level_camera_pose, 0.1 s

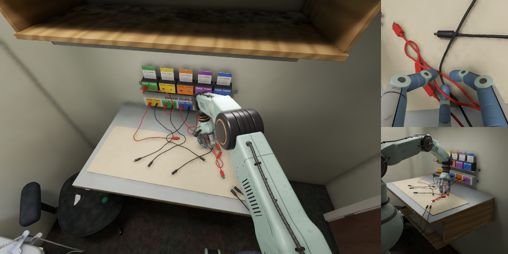R 99 704 463, 20 88 -43, -36 47 80, 23, tips 0 -22 146, 15 10 146, -16 10 146. Base. Head 8 50. Camera 1555, 0 77 64, 100 0 0
R525676366520588457464547580023t500500500i500500500m500500500 B500500500 E500500

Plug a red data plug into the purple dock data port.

R523676365520588457464547580032i505503501m495503501
